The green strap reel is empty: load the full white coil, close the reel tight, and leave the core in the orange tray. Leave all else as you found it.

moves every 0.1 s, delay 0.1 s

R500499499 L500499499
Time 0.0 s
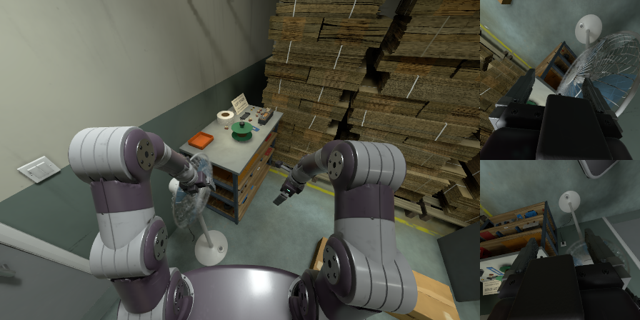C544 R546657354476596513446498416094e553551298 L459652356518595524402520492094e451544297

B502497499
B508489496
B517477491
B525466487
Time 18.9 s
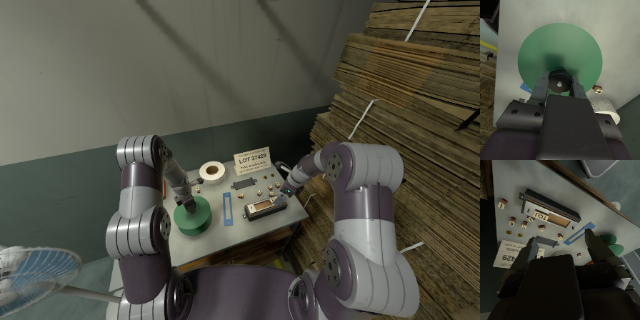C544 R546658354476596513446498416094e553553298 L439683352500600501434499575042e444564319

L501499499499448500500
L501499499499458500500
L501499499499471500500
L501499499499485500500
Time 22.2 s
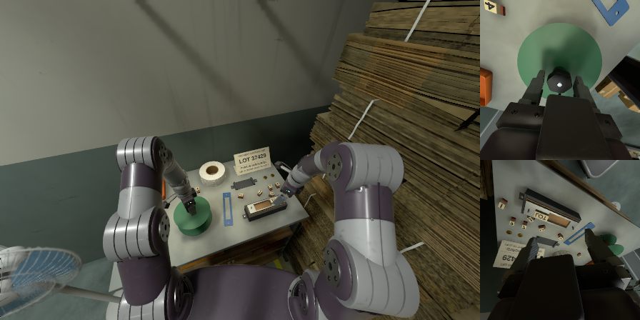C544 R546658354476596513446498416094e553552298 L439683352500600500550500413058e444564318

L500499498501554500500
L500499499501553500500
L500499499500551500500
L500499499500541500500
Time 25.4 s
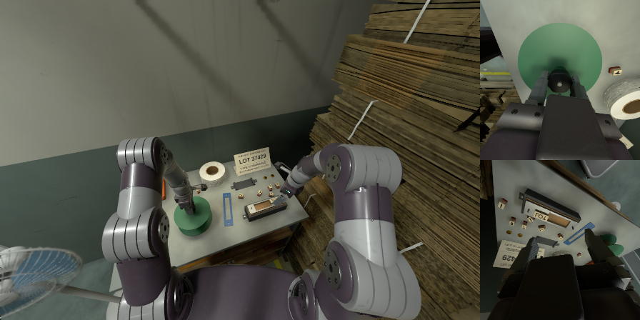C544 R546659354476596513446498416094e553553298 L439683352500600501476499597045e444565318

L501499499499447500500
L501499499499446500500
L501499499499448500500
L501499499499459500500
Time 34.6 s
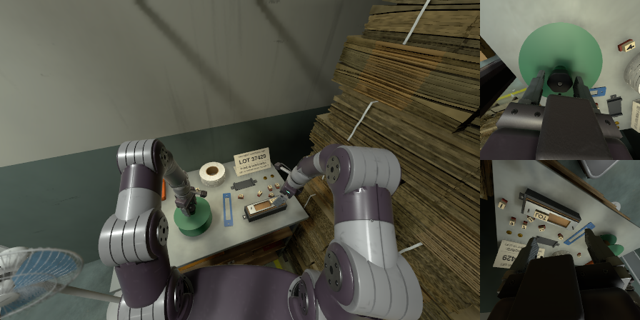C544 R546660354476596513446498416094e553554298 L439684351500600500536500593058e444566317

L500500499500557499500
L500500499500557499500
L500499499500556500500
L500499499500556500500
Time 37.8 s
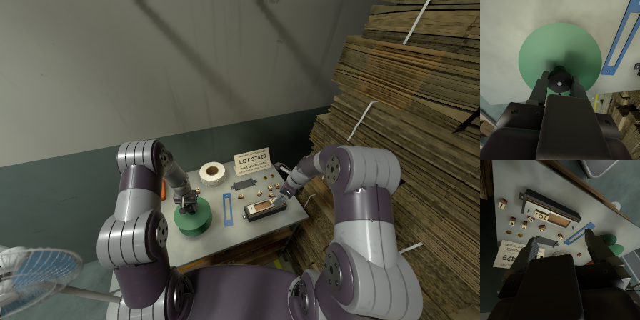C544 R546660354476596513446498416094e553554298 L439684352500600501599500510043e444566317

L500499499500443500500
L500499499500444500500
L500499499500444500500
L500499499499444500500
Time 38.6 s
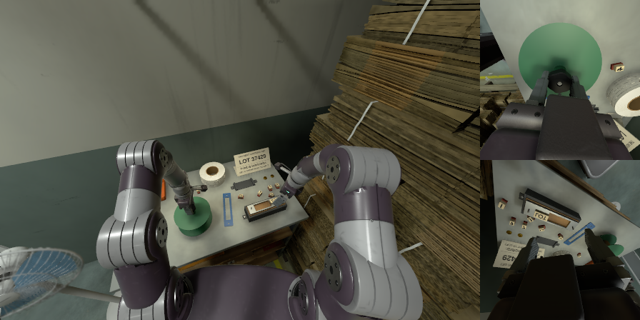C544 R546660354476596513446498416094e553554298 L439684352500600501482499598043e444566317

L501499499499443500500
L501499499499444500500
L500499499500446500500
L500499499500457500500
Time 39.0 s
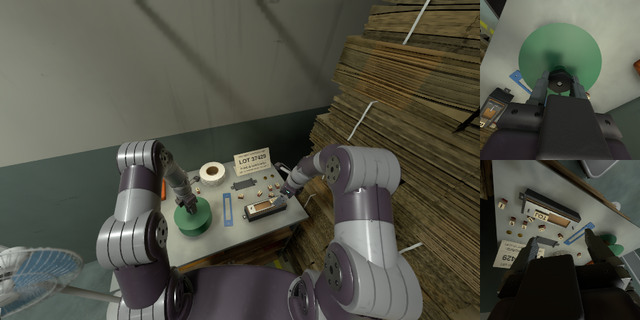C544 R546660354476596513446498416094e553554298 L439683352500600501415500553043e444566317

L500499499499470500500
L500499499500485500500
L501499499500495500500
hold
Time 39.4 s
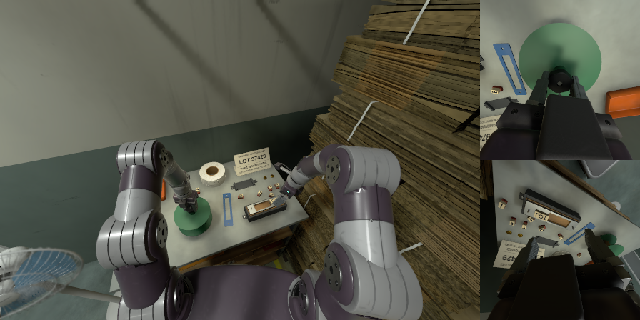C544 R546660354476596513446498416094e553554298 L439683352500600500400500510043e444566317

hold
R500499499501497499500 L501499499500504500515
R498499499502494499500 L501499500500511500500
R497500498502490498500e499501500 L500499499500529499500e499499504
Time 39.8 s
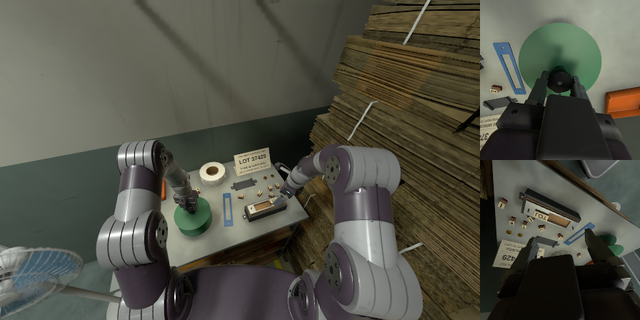C544 R546660354477596513448499415094e553554298 L439683352500600500401500511058e444566317

R496500497503486497500 L500500499500546499500
R494499498504483496500 L500500499500555500500
R493499497504482496497 L500499499500557500500
R494500497504481496500 L500498499500557499500
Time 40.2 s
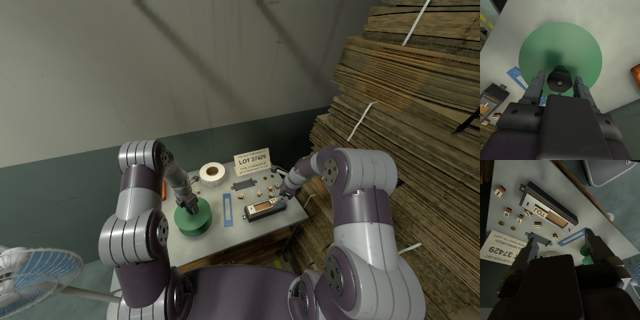C544 R544661354478597513465504406094e552555297 L440684352500600500423500564058e444566318

R495500497504481496500 L500499499500556499500
R494500497504481496500 L500500499501556500500
R494499497504481496500 L500499499501557500500
R494499497504481496500 L500499499500557500500
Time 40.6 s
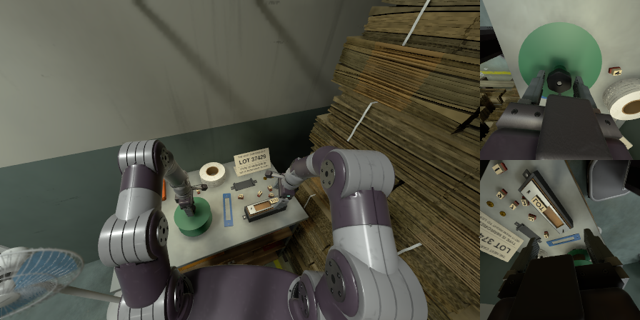C544 R542661353480597513493511401091e550555297 L439684352500600500495500600058e444566318

R494499497504482496500 L500499499500557500500
R494500497504482496500 L500499499500557499500
R494500497503481496497 L500499499500557499500
R494500498503481496500 L500499499500556500500
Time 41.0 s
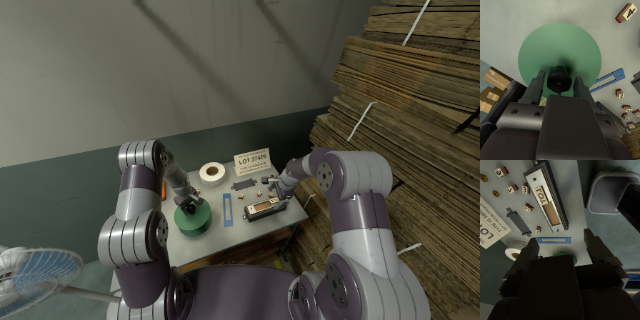C544 R539661352483598513521517404091e548555296 L439684352500600500571500571058e444566317

R495499498503481496500 L500499499500556500500
R494499497504481496500 L501499499500557500500
R494500497503481496500 L500499499500557500500
R494500497503481495500 L500499499500557500500
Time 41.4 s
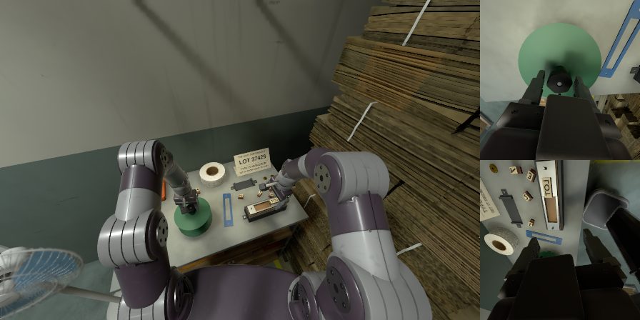C544 R536661351485598513548519414088e547555295 L439684352500600500600500496058e444566317

R494500497503482495497 L500499499500557500500
R494500497503482496500 L501499499500557500500
R495499497503481496500 L500499499500556499500
R495499498503481496500 L500499499500556499500
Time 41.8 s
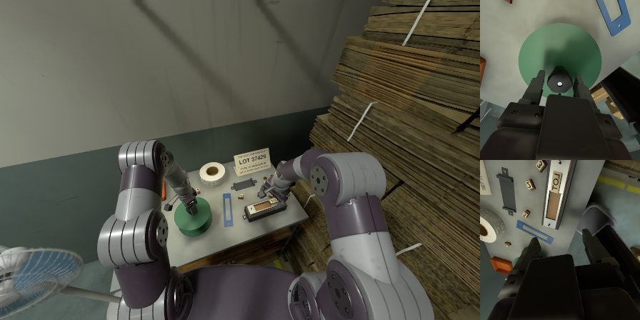C544 R534662351488598514571518432085e545555294 L440684352500600500564500423058e444566317

R494499498502481496500 L500499499501557500500
R494500497502481496500 L501499499501557500500
R494500497502481496497 L501499499500554500500
R494500497502481496500 L500500499500543500500
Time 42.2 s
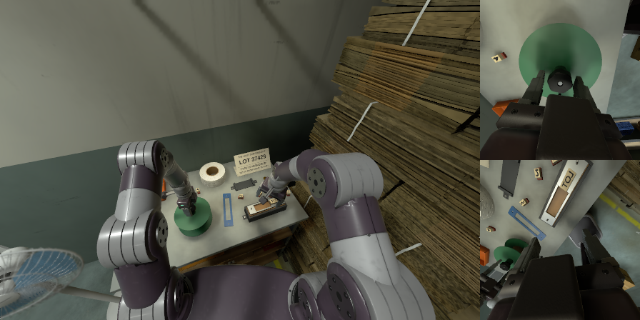C544 R531662350490598514588515455085e543555294 L440684352500600500486500401058e444566317

R494499497502481496500 L500500498500530500500
R495499497503481495500 L500499498500515500500
R494500497503481495500 L500499499500503500460
R493500497502481496500 L500499499500494500460
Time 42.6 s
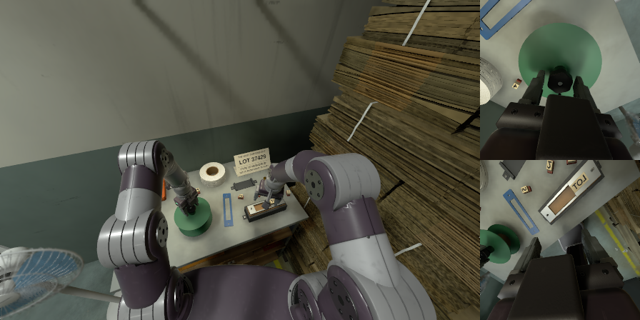C544 R529662349492599515598510482082e542554293 L439684352500600500443500418058e444566317

R492500497503482496497 L501499499500485500460
R488500497504482497500 L501499500500469500490
R484500496506482498495 L501499500501453500490
R478500495508483499500 L501499500500445500490
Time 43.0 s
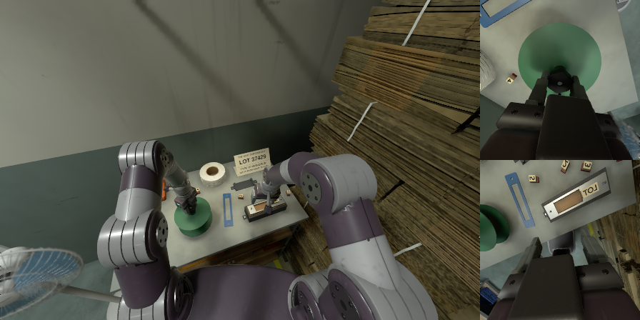C544 R525662349494598518599504510079e540554292 L440684352500600500463500407044e444567317

R474500495510483500497 L501499500500443501500
R469500494512484502500 L501499500500443501500
R466500493513486504500e491498491 L501499500500443500500e500500499
R463499492513487506500 L501499500500443500500
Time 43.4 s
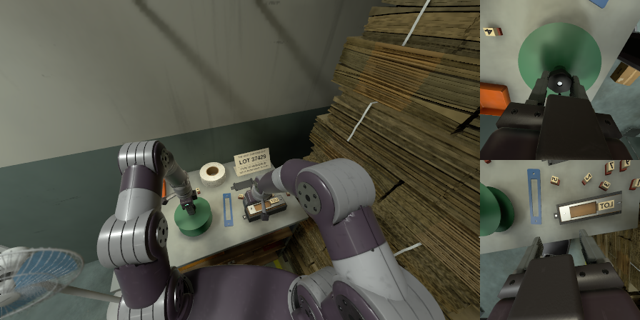C544 R514662347489595529594500535074e537554288 L440684352500600500542500409044e444567318

R463500492513489506496 L501499500500443501500
R469500493511491506500 L501499500500444501500
R475499494508493505500 L501499500500444501500
R483498495505496504500 L501499500500444501500
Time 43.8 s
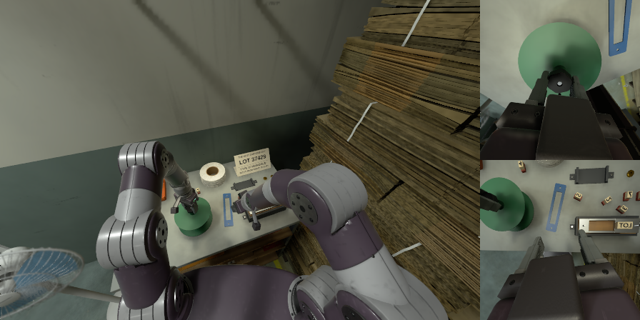C544 R500663345476587543587499550070e533555286 L440684352500600500595500470044e445567317

R490499496503498503500 L501499500500444501500
L501499500500443501500
L500499500500443501500
L500499500500444501500
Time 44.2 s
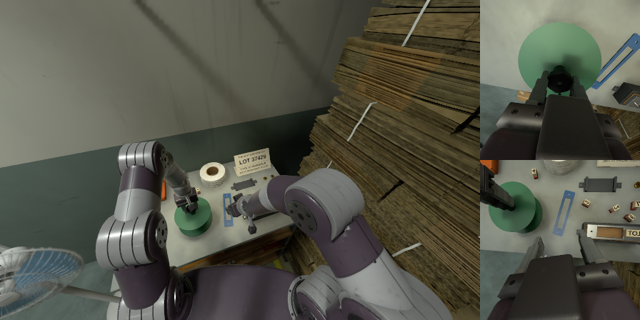C544 R495663343471584546584500554070e532556284 L440684352501600500587499549044e444567317

L500499500499444501500
L500499500499444501500
L500499500499444501500
L501499500499444501500
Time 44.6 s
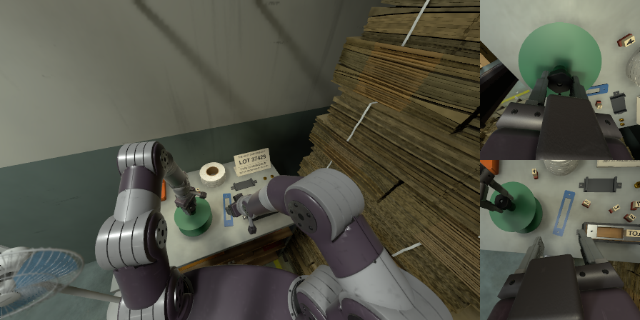C544 R495663343471584546584500554070e532556284 L439684352501600501523499597044e444567317

L501499500499443500500
L501498500499443500500
L501498500499444500500
L501497500500444500500
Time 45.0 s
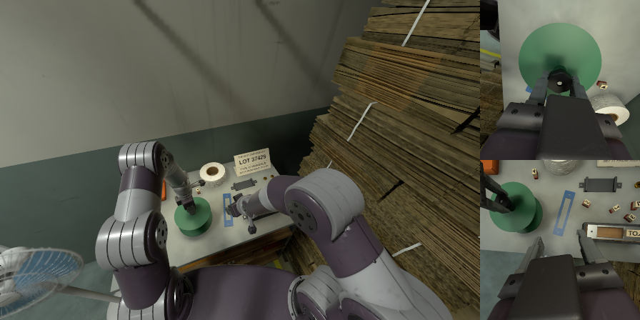C544 R495663343471584546584500554070e532556284 L440684352500600501444499583044e445567317

L501497500500446500500
L500497499500457500500
L500498499500470500500
L501498499500485500500
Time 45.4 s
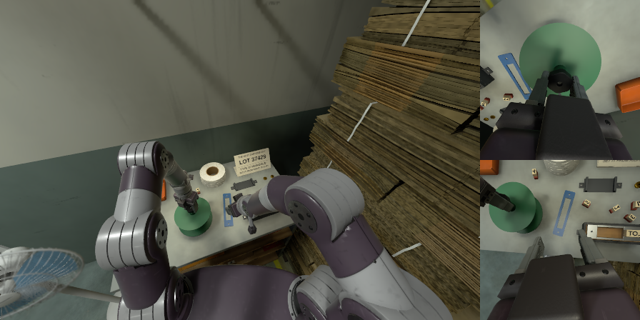C544 R495663343471584546584500554070e532556284 L440684352500600500403500523044e444566317

hold
hold
hold
hold
hold
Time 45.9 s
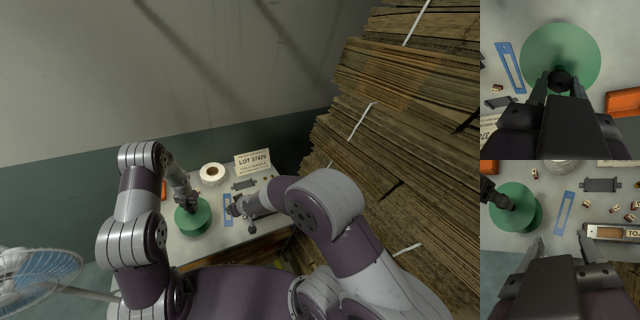C544 R495663343471584546584500554070e532556284 L440683352500600500400500510044e444566317

R501498498
hold
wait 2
L500495499500499500500
L500492499
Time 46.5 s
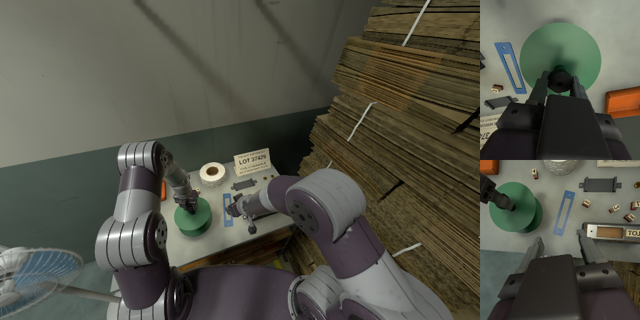C544 R495662343471584546584500554070e532556284 L440683352500600500400500510044e444566317

L501489499
L500488499
L495483499501501500500
L488481500500503500500
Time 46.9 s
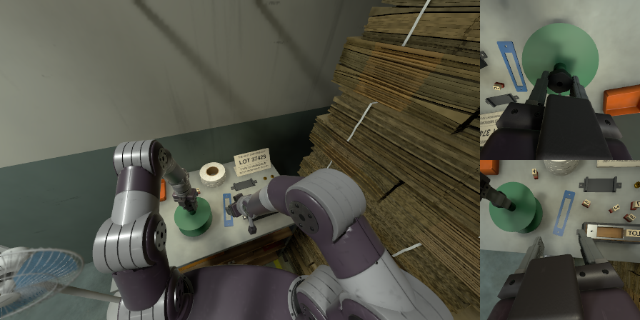C544 R495663343471584546584500554070e532556284 L439680352500600500400500509044e445564315

L473488501500506500500
R499500499 L458498503500509500500
R494501500502498501500 L450503503500511500500
R486503501504497503496e491502508 L447503503500512501500e484507501
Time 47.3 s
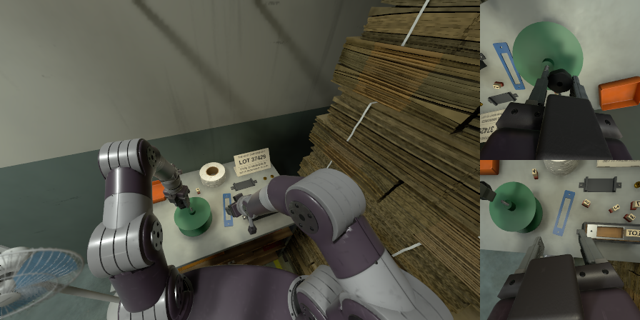C544 R494663343471584546584500554070e532556284 L428675353501600500401501517044e438562313

R472505502507494505500 L447502503501513501500e471513501
R460508503508492506495 L447503503500513501500e470513503
R451509503505490504500 L447503503500514501500
R446510502501489501497 L448503504501515501500
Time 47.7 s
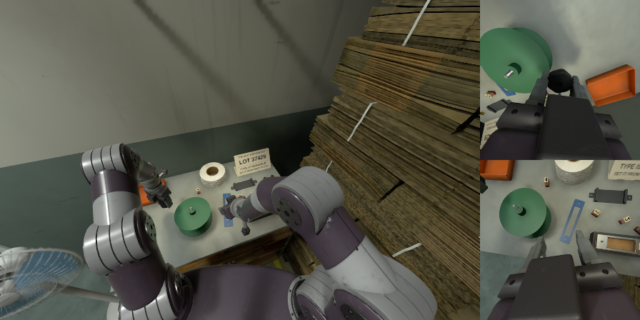C544 R484665345462578550580500560061e526560288 L406677354501600500406501535044e426567313

R445511502497490498500 L450506504501516500500
R446512501494491495500 L453512502500517501500
R448512501493491493500 L463524502500518501500
R451511501493492493497 L475535501501518501500
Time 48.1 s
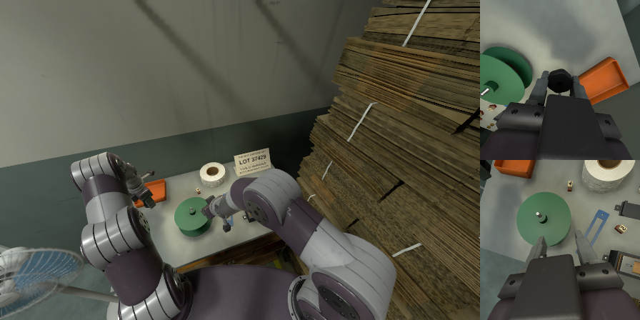C544 R461671346458581542571500571058e514567293 L385680356501600500417501555044e415576314

R460509499494494494500 L487544500501518501500
R470506497496496496500 L495549500501517501500
R483503498498497498500 L500550499501516501500
R492501499499498499500 L502546499501514500500
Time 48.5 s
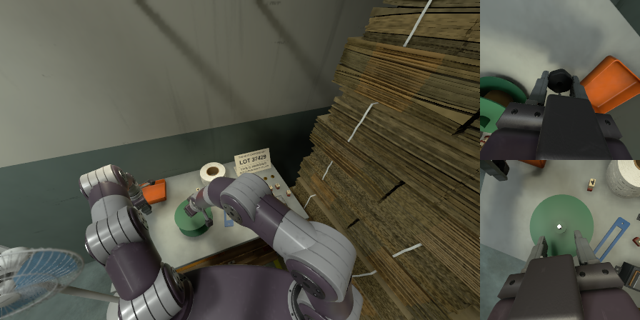C544 R444675346463587531564500577055e504575296 L378698357501600500433501575044e408591317

R497499499 L502537499501510500500
L502527499501505501500
R501499499500500500500 L502516499500502501500
L502508499
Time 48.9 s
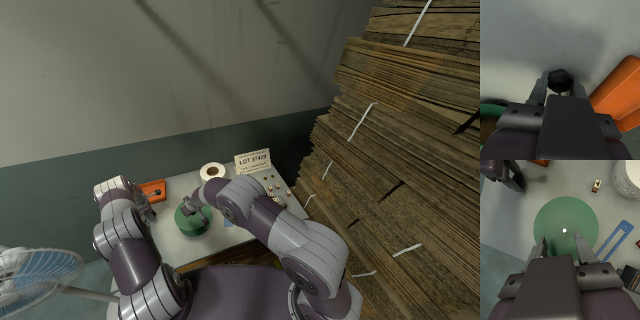C544 R442676346463588530563500578055e502576297 L378714357501600500445500584044e406604319

L501502499
hold
hold
hold
hold
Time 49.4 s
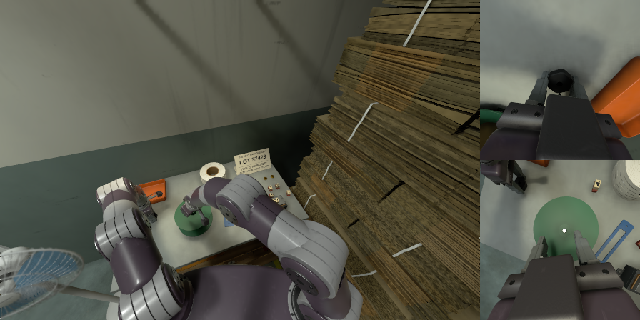C544 R442676347463588530563500578055e502576297 L378716357500600500446500584044e406607320

L502498499
hold
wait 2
R500505501 L501498499500500500518
R499513503500501500497
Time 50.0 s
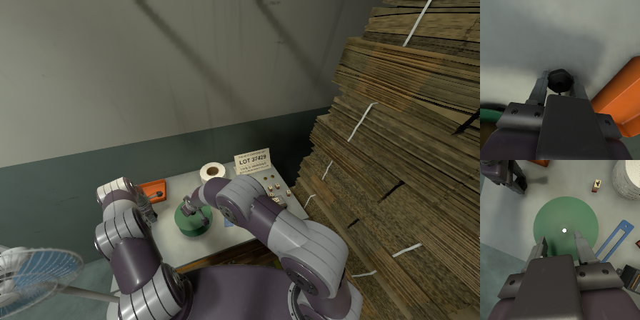C544 R442676347463588530563500578055e502576297 L378716357500600500446500584044e406606320

R497520506
R497523508 L501497499
R497523508 L501495499500502500500
R498520506 L501493499500504500500
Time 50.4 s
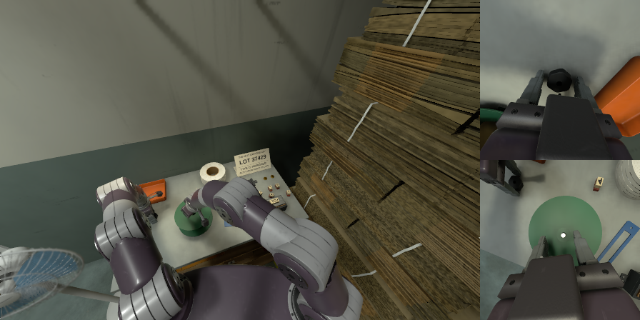C544 R440684349464589530564500577052e499583300 L378716357500600500446500584062e406606320

R499513504 L501490499500507500500
R500507501500501500460 L501486499501509500500
R501502500501501500460 L501483499501512500500
R501500499501500501466 L501481499500513500500
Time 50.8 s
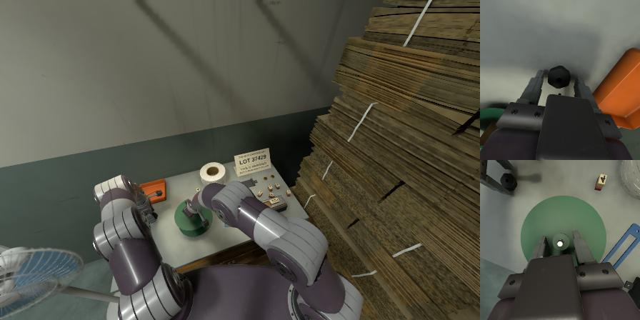C544 R439690351464589530564500577034e497589302 L378712357500600500454500589062e407603319

R501498498500500501500 L501483498500512500500
L501486499500512500500
L501491499500521500500
L501496499500532500500
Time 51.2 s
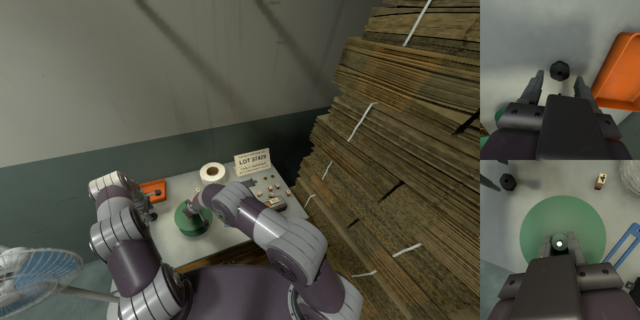C544 R439690352464588530564500576030e497589302 L378706357500600501471499596062e407597318

L501499498500542500500
R500499499 L501499499500548500500
L501499499500551500500
L501499499500550500500
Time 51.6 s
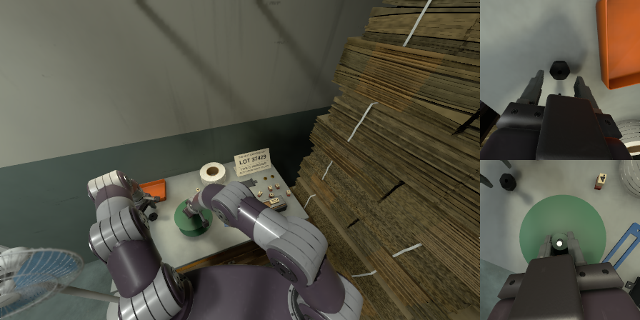C544 R439691351464588530564500577029e497589302 L378705357500600500527500596062e407597318

L501499499500539500500
L501499499500527500500
L501499499500514500500
hold
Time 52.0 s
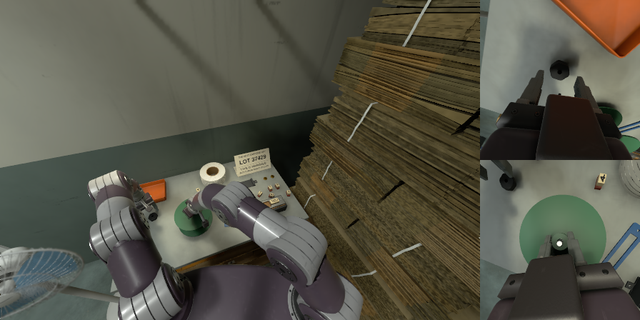C544 R439691352464588530564500577029e497589302 L378705357500600500576500565062e407597318

hold
R501496499
R501492499
R501481499
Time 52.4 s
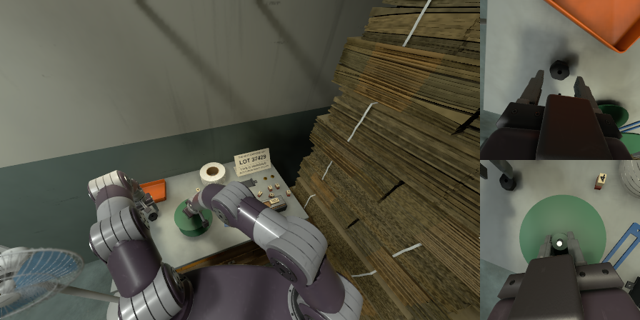C544 R439690351464588530564500577029e497589302 L378705357500600500578500562062e407597318

R501471499 L502497498501500500497
R501462498 L505494498502501501497
R503459498 L510489498504502503496
R514463496501501500500 L517481498507503506500
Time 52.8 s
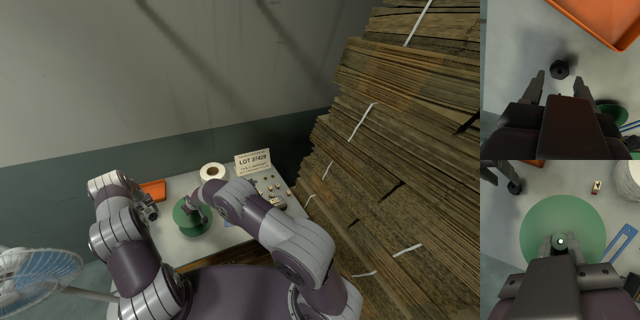C544 R440680351464588530564500577029e500581300 L379704356500600501579500562059e408595318

R528470495501503501500 L524475498510504507494
R542481493501505501500 L530470497512505508500
R550491492501506502500 L533469497513506509493
R553497491502507502500 L537472496513507509500
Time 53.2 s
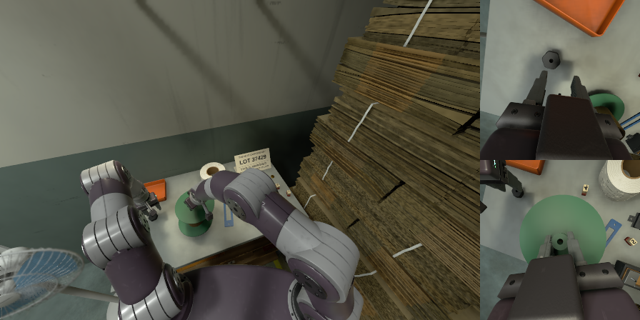C544 R449668350464588532567500574029e508569296 L388695356490598515582499557049e416581314

R554498491502508501500 L542479496512509508494
R555498491502508501500 L547487495511510506500
R555498492502509501500 L551495495510511505494
R553498493501509501500 L551499495510512504500
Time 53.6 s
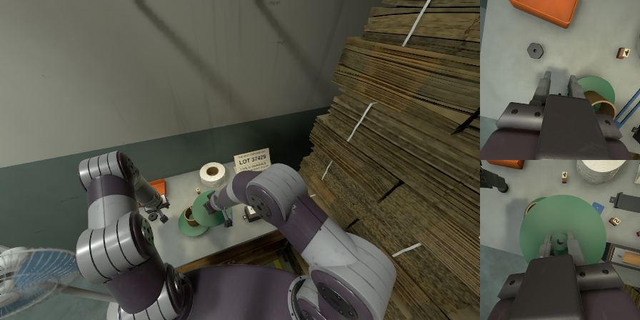C544 R470667346465585539575500567029e519562292 L404686355482592534588500547036e427569310

R550498493501509501500 L546501495509512503500
R540498494501508500500 L537501495506510502500
R529498496501506500500 L527501496504507501497
R518499497501504500500 L516501498503504500500
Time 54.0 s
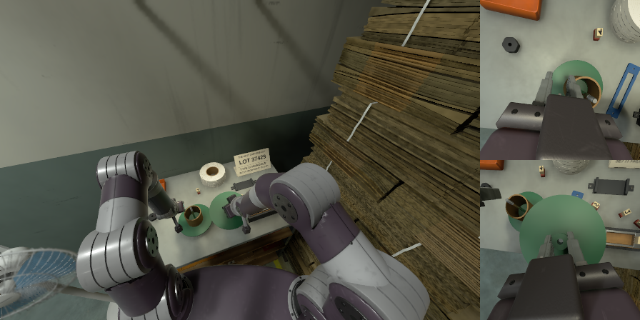C544 R489667344469584544582500557029e527558289 L423686353483586548595501532030e437569310

R511499498 L509501499502503500500
L504500499
hold
hold
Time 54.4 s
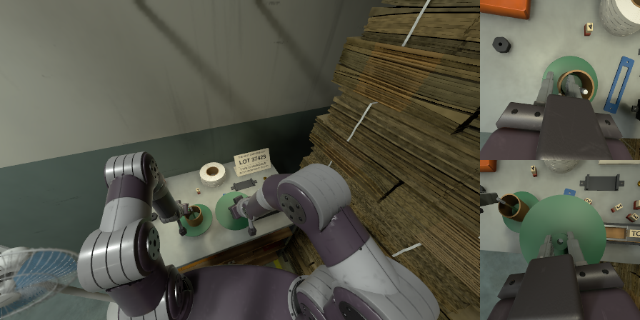C544 R495667343471584546584500554029e530557288 L428687352485585551596500528027e439570310

hold
hold
Le496499507
hold
L500500499
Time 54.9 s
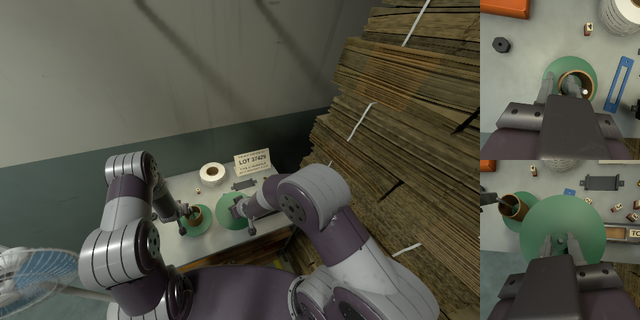C544 R495667343471584546584500554029e530557288 L428687352485585551596500527027e439570311

hold
hold
L503504500e499504507
L505510501501501500500
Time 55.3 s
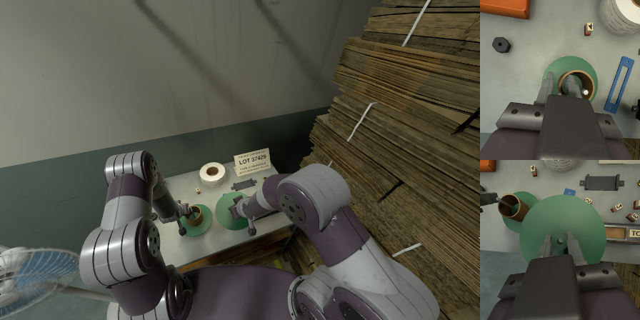C544 R495667343471584546584500554029e530557288 L427687352485585551596500528027e439570311

L506519501500502500500
L505525500
L503523500500501500500
L502517499
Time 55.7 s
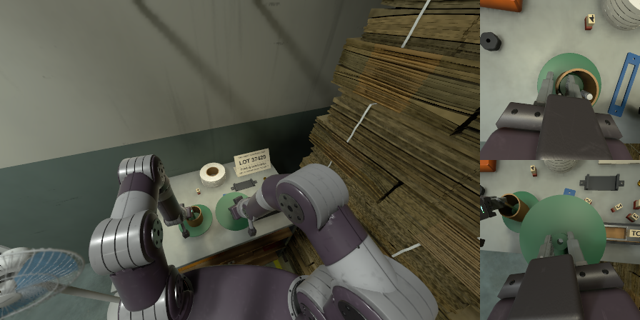C544 R495668343471584546584500554029e530558288 L429697353486585551597500526027e439578317

L501510498
R501498498 L501506498
hold
hold
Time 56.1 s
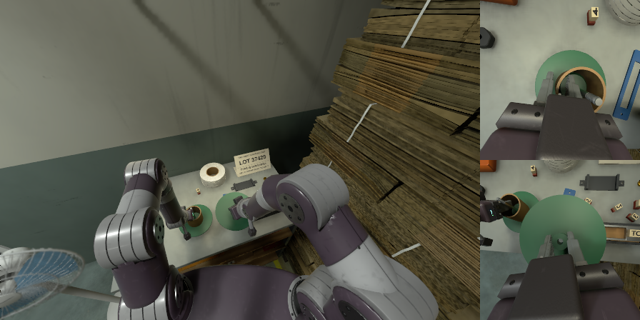C544 R495667343471584546584500554029e530558288 L430702353487585551597500525027e438583319

hold
L500499499500500500497
hold
L501499498500500500497
hold
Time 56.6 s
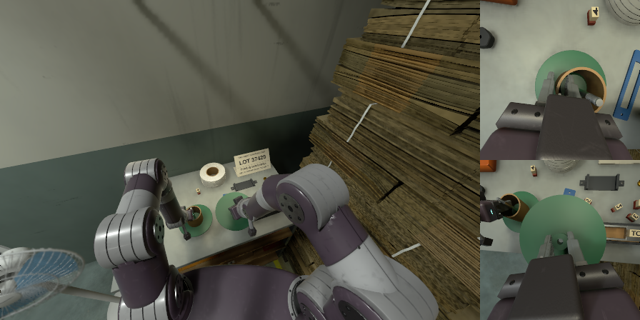C544 R495667343471584546584500554029e530558288 L429702353487585551597500525024e438584319

L501499499501500500497
hold
L500499499500500500497
hold
